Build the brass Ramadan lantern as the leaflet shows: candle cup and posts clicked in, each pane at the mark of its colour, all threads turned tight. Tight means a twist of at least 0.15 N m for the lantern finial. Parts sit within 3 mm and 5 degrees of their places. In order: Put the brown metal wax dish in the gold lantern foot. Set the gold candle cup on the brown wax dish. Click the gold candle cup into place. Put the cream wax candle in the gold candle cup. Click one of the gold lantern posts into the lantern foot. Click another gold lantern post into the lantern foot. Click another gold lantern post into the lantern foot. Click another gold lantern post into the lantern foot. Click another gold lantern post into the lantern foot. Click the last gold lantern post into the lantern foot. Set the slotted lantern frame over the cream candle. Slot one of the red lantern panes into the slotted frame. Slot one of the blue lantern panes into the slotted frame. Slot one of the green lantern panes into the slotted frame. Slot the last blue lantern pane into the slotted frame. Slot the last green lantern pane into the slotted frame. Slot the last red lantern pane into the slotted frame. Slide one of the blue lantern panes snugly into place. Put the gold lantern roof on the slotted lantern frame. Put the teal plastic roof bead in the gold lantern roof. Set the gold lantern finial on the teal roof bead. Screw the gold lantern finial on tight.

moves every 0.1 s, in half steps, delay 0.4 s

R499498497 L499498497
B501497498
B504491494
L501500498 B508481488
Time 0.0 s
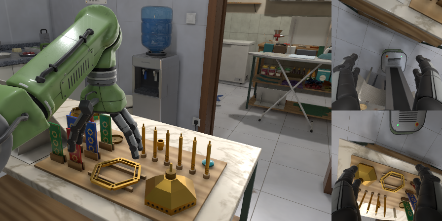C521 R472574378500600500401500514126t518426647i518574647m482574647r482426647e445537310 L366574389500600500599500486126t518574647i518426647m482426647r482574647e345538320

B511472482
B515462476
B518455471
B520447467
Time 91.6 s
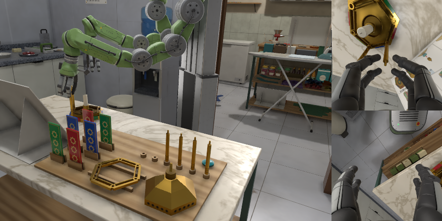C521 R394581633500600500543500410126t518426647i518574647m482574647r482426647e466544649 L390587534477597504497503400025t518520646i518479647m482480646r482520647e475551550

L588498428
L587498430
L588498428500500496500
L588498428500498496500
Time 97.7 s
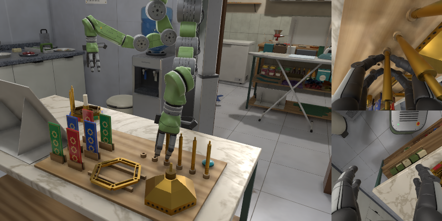C521 R394581633500600500543500410126t518426647i518574647m482574647r482426647e465544649 L504612438482598499503500400010t518513646i518488647m482489647r482509647e524556515

Lt500480491i500528485m500525485r500475484e499482497
Lt500470483i500540473m500537472r500462471e499482497
Lt500468480i500543468m500540468r500460467e499482497
Lt500471483i500540472m500537473r500463472e499482497
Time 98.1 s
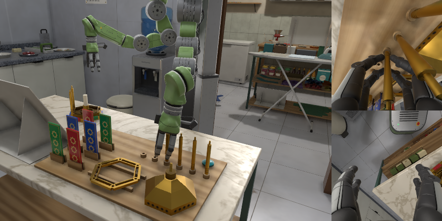C521 R394581633500600500543500410126t518426647i518574647m482574647r482426647e465544648 L504612438482598499503500400009t518513646i518489647m482493647r482506647e524556515

Lt500478488i500533480m500529481r500470480e499482497
Lt500484492i500525487m500521488r500478487e499482497
Lt500486494i500522489m500519490r500481489
hold
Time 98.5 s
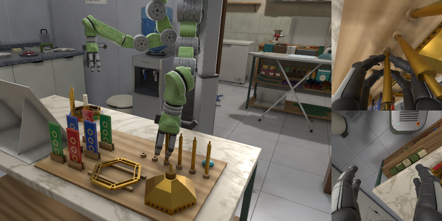C521 R394581633500600500543500410126t518426647i518574647m482574647r482426647e465544649 L504612438482598499503500400005t518511646i518490646m482495645r482504645e524556515

L501492503
L501474503
L498454506
L485448522
L468456541t500483492i500524488m500521488r500478488
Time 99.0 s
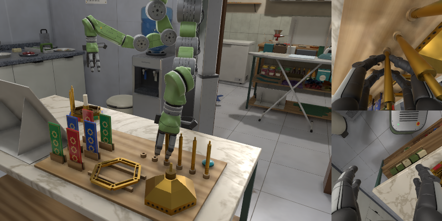C521 R394581633500600500543500410126t518426647i518574647m482574647r482426647e465544649 L504612438482598499503500400006t518511646i518490646m482494645r482504645e524556515

L450466564502498501500t500480489i500528484m500526484r500474484
L435474579502496501500t500477487i500532480m500529481r500470480
L430480586t500474485i500536476m500533477r500467476
L430484588503496499500t500472483i500540472m500536473r500464472
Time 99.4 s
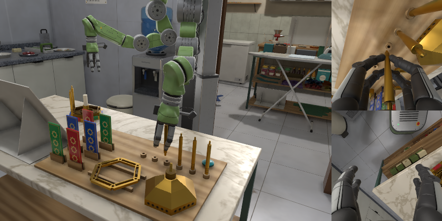C521 R395581633500600500543500410126t518426647i518574647m482574647r482426647e465544649 L501603442482598499503499400006t518511646i518490646m482494645r482504645e523554518

L430486588502496501500t501470480i500543468m500539469r500461468
L430488588502496501500t501470481
L430490588502496501500r500461469
L429490585502496501500m500539470
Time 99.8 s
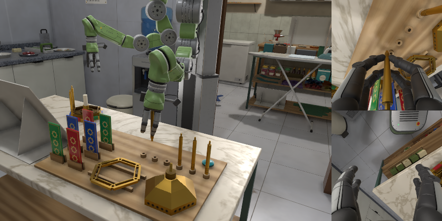C521 R394581633500600500543500410126t518426647i518574647m482574647r482426647e465544648 L487598459483598498506499400005t518510646i518490646m482495645r482504645e520558531

L428490587502496501500
L430488588
L430488588502498501500
L430488586502496501500
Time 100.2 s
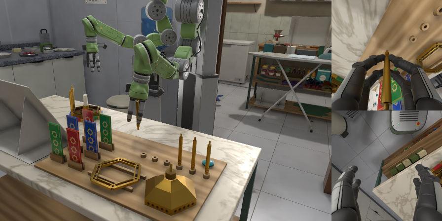C521 R394581633500600500543500410126t518426647i518574647m482574647r482426647e465544648 L472596476483598498509499400004t519510645i518490646m482495645r482504645e518561541

L430490586502496501500
L430490586502496501500
L431488584502496501500
L429486585
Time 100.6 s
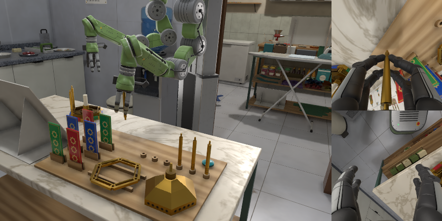C521 R394581633500600500543500410126t518426647i518574647m482574647r482426647e465544648 L457594494483599497512499401004t519510645i518490646m482495645r482504645e516562548

L430488586501496503500
L431490584
L431488584502496501500
L431488584502496501500
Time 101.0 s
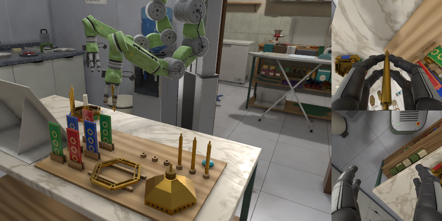C521 R394581633500600500543500410126t518426647i518574647m482574647r482426647e465544648 L442592512483599497515500401004t519510645i518490646m482495645r482504645e511563552

L431486584
L430488586501498503500
L430490586501496503500
L431494584502496501500
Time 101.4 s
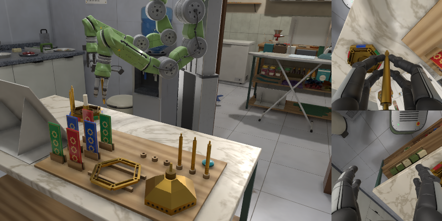C521 R394581633500600500543500410126t518426647i518574647m482574647r482426647e465544648 L427590529483599497518500402004t519510645i518490646m482495645r482504645e503562555

L432502582502496501500
L433514581
L442536574501498503500
L453556558501498503500
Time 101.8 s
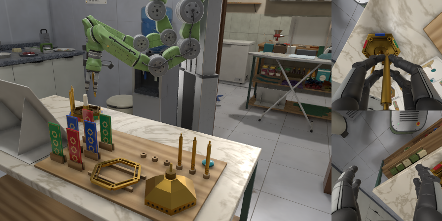C521 R394581633500600500543500410126t518426647i518574647m482574647r482426647e466544648 L412588547483599496521500402004t519510645i518490646m482495645r482504645e492560559

L473560534501498503500t499471482i501543469
L490548513i501543469
L500530500i501543468
L503518497i502543468
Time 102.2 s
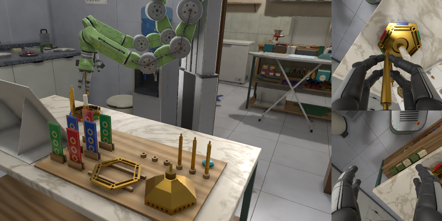C521 R394581633500600500543500410126t518426647i518574647m482574647r482426647e466544649 L399595563484599496522500403004t519510645i518490646m482495645r482504645e482559565

Lt500476486i502537476m500533477r500467476
Lt500481491i502529484m500526485r500474484
Lt500487494i502522489m500518490r500481490
Li502522489
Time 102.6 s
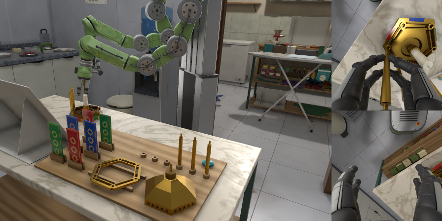C521 R394581633500600500543500410126t518426647i518574647m482574647r482426647e466544649 L398603565483598496523500403004t518510645i518490646m482495645r482504645e483562565

Li502522489m500519490
Li502522489
Lt500485493i502522489
Li502522489
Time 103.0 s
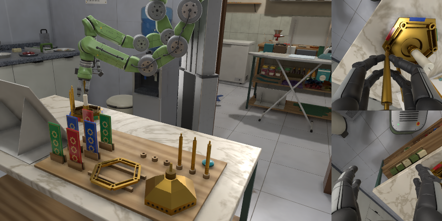C521 R394581633500600500543500410126t518426647i518574647m482574647r482426647e466544649 L398603565483598496523500403005t518511646i518490646m482494645r482504646e483562565

L503500497i502522489
L504500495i502522489
Li502522489
Li502522489
Li502522489
Li502522489
L504502500i502522489
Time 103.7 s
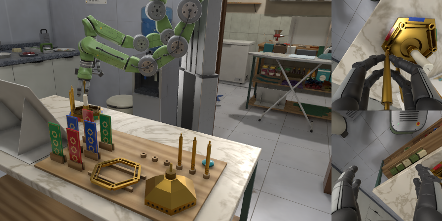C521 R394581633500600500543500410126t518426647i518574647m482574647r482426647e466544649 L398603564483598496523500403005t518511646i518490646m482494645r482504646e483562565

L506508500499500502500i502522489
L506514500i502522489
L506518500i502522489
L504520500i502522489
L502518501i502522489
L502514501i502522489
L503506499i502522489
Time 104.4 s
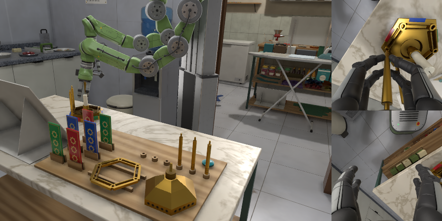C521 R394581633500600500543500410126t518426647i518574647m482574647r482426647e466544649 L399606564482598496523500403005t518511646i518490646m482494645r482504646e485564565

Li502522489
Li502522489
Li502522489
L503504499i502522489
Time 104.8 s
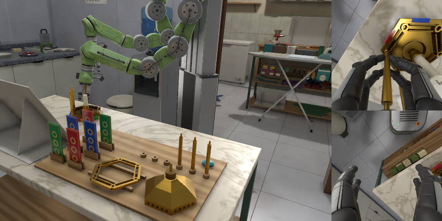C521 R394581633500600500543500410126t518426647i518574647m482574647r482426647e466544649 L399610564482598496523500403005t518511646i518490646m482494645r482504646e485564565

L504514500i502522489
L504520500t500484492i502524487m500521488r500478487
L506526500t500481490i502529484m500526485r500474484
L507528499t500478488i502532481m500530481r500470480
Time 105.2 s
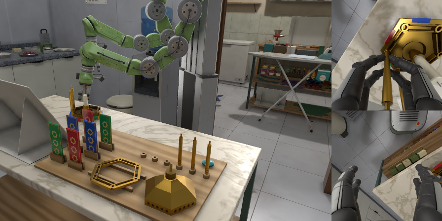C521 R394581633500600500543500410126t518426647i518574647m482574647r482426647e466544649 L399610564482598496523500403005t518511646i518490646m482494645r482504646e486565565

Lt501475486i500536477m500533477r500467476
Lt501472484i500539473m500536473r500464472
Lt500470481i500542469m500539469r500461468
Li500542470
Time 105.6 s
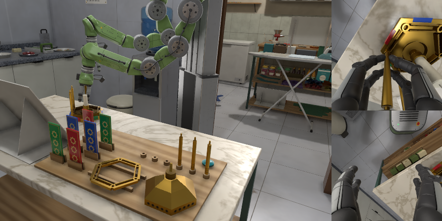C521 R395581633500600500543500410126t518426647i518574647m482574647r482426647e465544648 L399611564481598496523500403004t518510645i518490645m482494645r482504645e486565565

L504514500t500470482r500461469
L503496499m500539470
L503490499
L503490499
Lt500473484i500539473m500536474r500464473
Lt500470481i500542469m500539470r500461469
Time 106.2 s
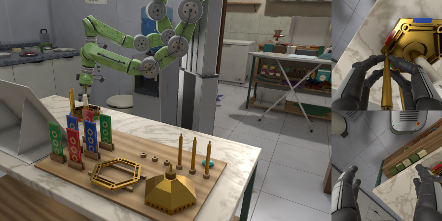C521 R394581633500600500543500410126t518426647i518574647m482574647r482426647e465544648 L399610564482598496523500403004t518510645i518490645m482495645r482504645e485565565

hold
Lt500484492i500524487m500522487r500478487
L503490499t500501500i500501500m500501500r500499500
Li500499500m500499500r500501500
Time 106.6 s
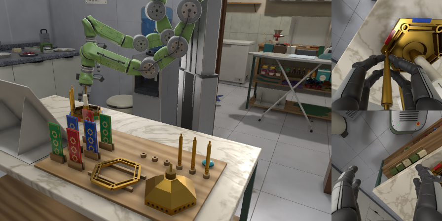C521 R394581633500600500543500410126t518426647i518574647m482574647r482426647e466544649 L399610564482598496523500403004t519510645i518490646m482495645r482504645e486565565

Lt500501500i500499500m500499500r500501500
Lt500501499i500499499m500499499r500501499
Lt500502499i500499499m500498499r500502499
L502486501t500508500i500493499m500490500r500512500
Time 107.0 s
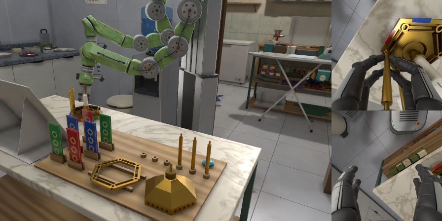C521 R394581633500600500543500410126t518426647i518574647m482574647r482426647e466544649 L399609564482598496523500403008t519512646i518488647m482493646r482506646e486565565

L502462501t500508501i500492500m500489501r500512501
L503432499t500504501i500494500r500510501
L504406500i500497501m500495501r500505501
L504390500
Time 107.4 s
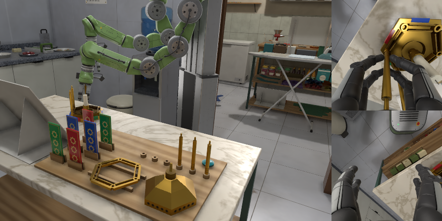C521 R394581633500600500543500410126t518426647i518574647m482574647r482426647e465544649 L399608564482598496523500403014t519516645i518485646m482489645r482510645e485564565

L505384498r500502500
L516394483r500501500
L535410462499502497500t500501500
L555440440
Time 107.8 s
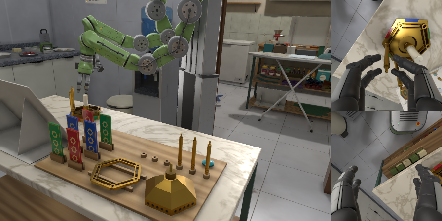C521 R394581633500600500543500410126t518426647i518574647m482574647r482426647e466544649 L399590564481598496523500403025t519520646i518479647m482480646r482519646e482558565

L570472425501504498500
L578494415
L579502411499504497500
L579504411499504497500
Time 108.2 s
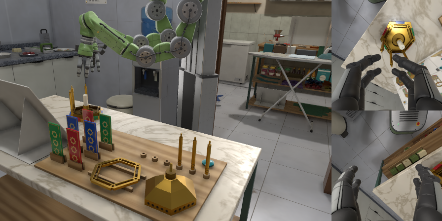C521 R394581633500600500543500410126t518426647i518574647m482574647r482426647e465544649 L405572557481598496522500402026t519521646i518479647m482480646r482520646e483549562

L579506411
L578506413499502497500
L578506415499504497500
L578506413499504497500
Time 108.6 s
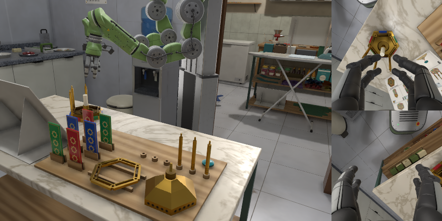C521 R394581633500600500543500410126t518426647i518574647m482574647r482426647e465544649 L420571540481598497519500402026t519521646i518479647m482480646r482520646e496550556

L581504412499504497500
L580504414499504497500
L578506413499504497500
L578506413
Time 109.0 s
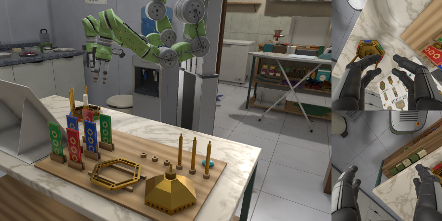C521 R394581633500600500543500410126t518426647i518574647m482574647r482426647e465544649 L436572522481598497517500401026t519521646i518479647m482480646r482520646e507550553

L578504413498502499500
L578504415498504499500
L578504415499504497500
Re498502499 L580504416501504498500e513476473
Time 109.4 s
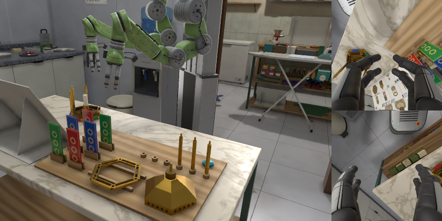C521 R394581633500600500543500410126t518426647i518574647m482574647r482426647e465544649 L452573504482598498514500401026t519521646i518479647m482480646r482520646e514549550

L578504415
L578502415498502499500
L577504417496504498500
L578502415496504498500
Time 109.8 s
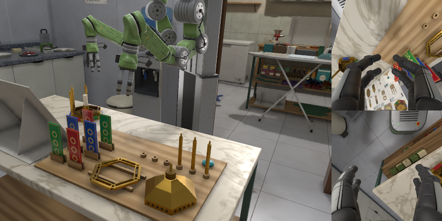C521 R394581633500600500543500410126t518426647i518574647m482574647r482426647e465544648 L468574486482598499511501401026t519521646i518479647m482480646r482520646e517546545

L578502415498504499500
L578502415
L578502415498502499500
L578502415498504499500
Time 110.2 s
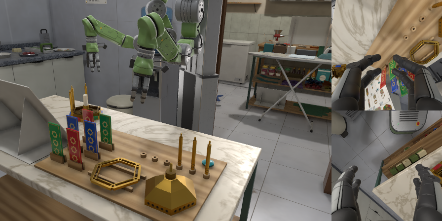C521 R394581633500600500543500410126t518426647i518574647m482574647r482426647e465544648 L483575468482598499508501400026t519521646i518479647m482480646r482520646e520543536

L578502415
L574506418496504498500
L570514423
L555522440498502499500
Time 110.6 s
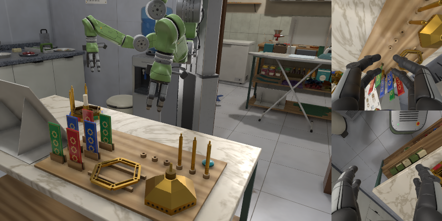C521 R394581633500600500543500410126t518426647i518574647m482574647r482426647e465544649 L499576450482598500506501400026t519521646i518479647m482480646r482520646e523539522

L531532467
L510532491
L502522501
L501508503
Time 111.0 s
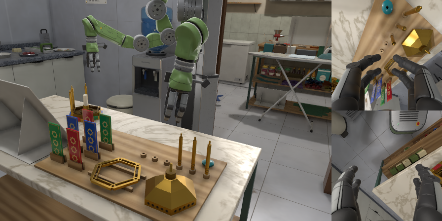C521 R395581633500600500543500410126t518426647i518574647m482574647r482426647e465544649 L514579434482598501503501400026t519521646i518479647m482480646r482520646e528535509

hold
hold
hold
hold
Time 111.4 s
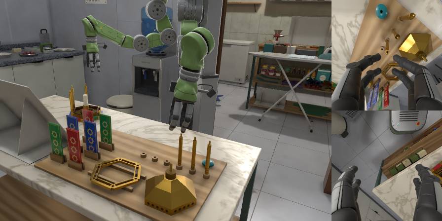C521 R394581633500600500543500410126t518426647i518574647m482574647r482426647e465544648 L515584433483598500503501400026t519521646i518479647m482480646r482520646e528538508

L498498504
L498496506
hold
hold
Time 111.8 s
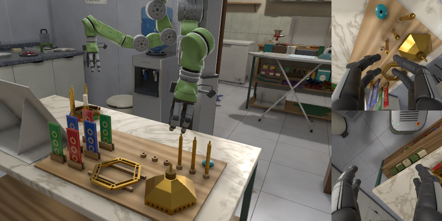C521 R395581633500600500543500410126t518426647i518574647m482574647r482426647e465544648 L515584433483598500503500400026t519521646i518479647m482480646r482520646e528538508

L501498503
hold
L501500503
L499510502
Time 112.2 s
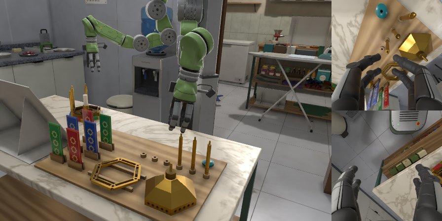C521 R394581633500600500543500410126t518426647i518574647m482574647r482426647e465544648 L515584433483598500503500400026t519521646i518479647m482480646r482520646e528538509

L499524502
L499548502
L499570502
L501582503
L501582503
L501572503
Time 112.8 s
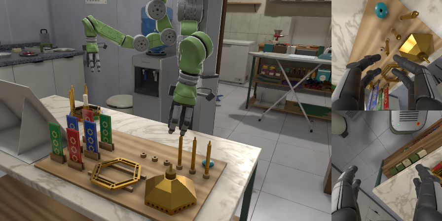C521 R394581633500600500543500410126t518426647i518574647m482574647r482426647e465544648 L514589433483598500503500400026t519521646i518479647m482480646r482520646e528541509

L501556503
L501538503
L501524503
L501510503
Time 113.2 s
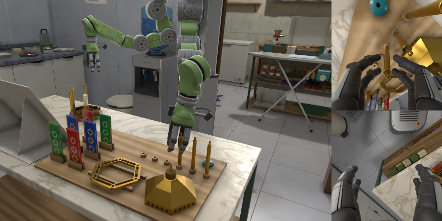C521 R394581633500600500543500410126t518426647i518574647m482574647r482426647e465544648 L514606433483598500503501400026t519521646i518479647m482480646r482520646e528548510

hold
hold
Lt500498500i500503500m500502500r500498500
Lt500496500i500505500m500505500r500495500
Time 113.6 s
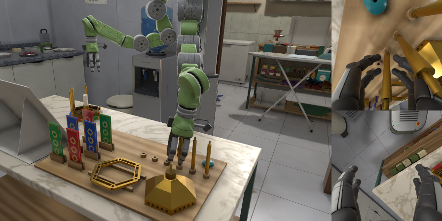C521 R394581633500600500543500410126t518426647i518574647m482574647r482426647e465544648 L514612433483598500503501400026t519521646i518479647m482480646r482520646e528550510

Lt500496500i500506500
Lt500496500i500506500m500505500r500495500
Lt500496500i500506500m500505500r500495500
Lt500496500i500506499m500505500r500495500
Lt500496500i500506499m500505500r500495500
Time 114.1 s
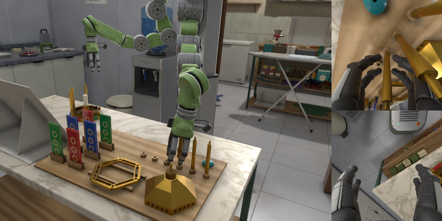C521 R394581633500600500543500410126t518426647i518574647m482574647r482426647e465544648 L514612433483598500503500400020t519518646i518482647m482483646r482517646e528550510

Lt500501500i500501500m500505500r500495500
Lm500505500r500495500
Lm500505500r500495500
Lt500493498i500510496m500508497r500492497
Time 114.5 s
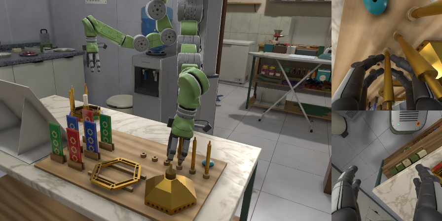C521 R394581633500600500543500410126t518426647i518574647m482574647r482426647e465544648 L514612433483598500503500400010t519514646i518488647m482488647r482512647e528550510

Lt500481491i500527485m500524485r500476485
Lt500471484i500540473m500537472r500463472
Lt500469481i500542468m500539468r500461468
hold
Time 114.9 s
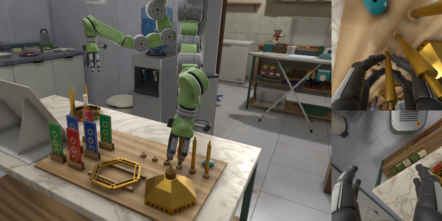C521 R394581633500600500543500410126t518426647i518574647m482574647r482426647e465544648 L514612433483598500503500400011t519515646i518488647m482493647r482507647e528550510

Lt500475486i500536476m500533477r500467477
Lt500481491i500528484m500525485r500475485
Lt500486494i500521489m500518490r500482490
hold
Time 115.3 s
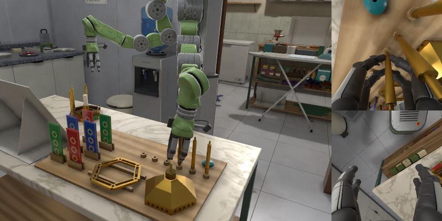C521 R394581633500600500543500410126t518426647i518574647m482574647r482426647e465544648 L514613433483598500503500400005t519512645i518491646m482495645r482505645e528550510

L501494503
L501474503
L498454506
L482450518
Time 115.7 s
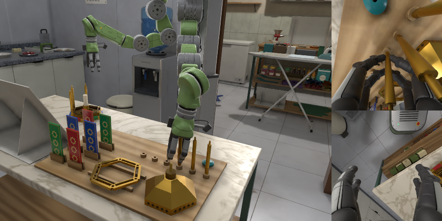C521 R394581633500600500543500410126t518426647i518574647m482574647r482426647e465544648 L514612433483598500503500400006t519513646i518491646m482495645r482505645e528550510

L463458537500498500500t500483492i500523488m500521488r500479488
L440470558500496500500t500480490i500527485m500525485r500475485
L424478571500496500500t500477488i500531481m500529481r500471481
L417486576502496501500t500474485i500535477m500532477r500468477
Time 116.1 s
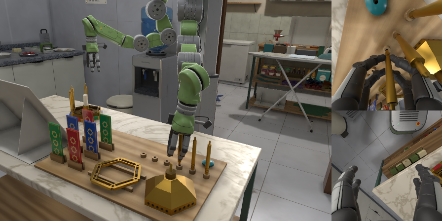C521 R394581633500600500543500410126t518426647i518574647m482574647r482426647e465544648 L514607433483598499503500400006t519513646i518491646m482495645r482505645e528549511

L416490578502496501500t500472483i500538473m500536473r500464473
L416494578502496501500t499470481i500541469m500539469r500462469
L416496578502496501500r500462470
L416496578502496501500i500542469m500538470
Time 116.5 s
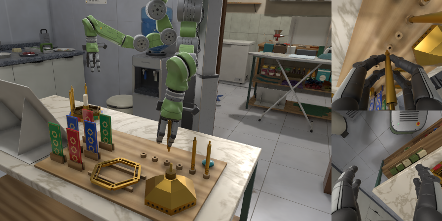C521 R394581633500600500543500410126t518426647i518574647m482574647r482426647e465544648 L501601445483599498506499400005t519512646i518491646m482495645r482505645e523553523

L417496576502496501500t500471482
L417494576t501473484i500539472m500536473r500464473
L417494576502496501500t501472483i500540471m500537472r500463472
L417496576502496501500t500471482i500542469m500538470r500462470
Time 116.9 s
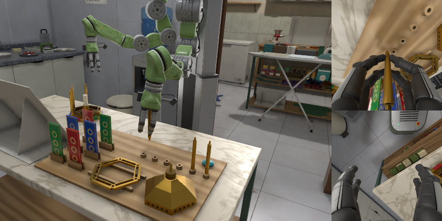C521 R394581633500600500543500410126t518426647i518574647m482574647r482426647e465544648 L484600460483599498509499400004t518511645i518491646m482495645r482505645e519557534

L417496576501496503500t500476486i500536476m500533477r500468477
L417496576501496503500t500482491i500528484m500525485r500475485
L420494575502496501500t500479489i500531481m500528482r500472482
L420494575502496501500t500476487i500535477m500532478r500468478
